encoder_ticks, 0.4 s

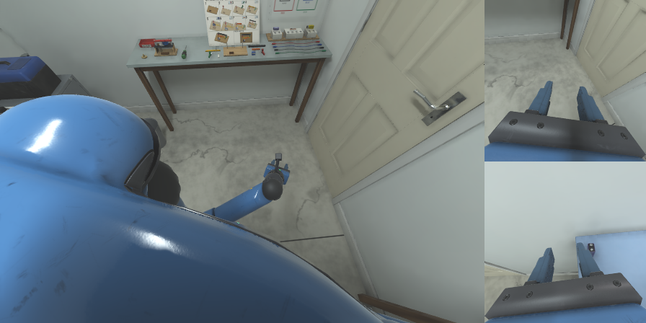R joints 73 13 111 21 -73 159, 322 -734 903, 55 -61 -58, -74 -67 0, 45. L joints -35 -10 121 -36 -70 -137, 491 75 819, 80 11 -58, 14 -99 0, 49. Torso joints 567. Base. Camera 88 35 1477, 43 26 -86, 52 -86 0
2875,2195,3311,2287,1219,3853,45,1645,1936,3428,1636,1248,488,49,567,0,0,2048

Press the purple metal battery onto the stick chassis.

2916,2237,3219,2280,1271,3844,45,1645,1936,3428,1636,1249,488,49,567,0,0,2048
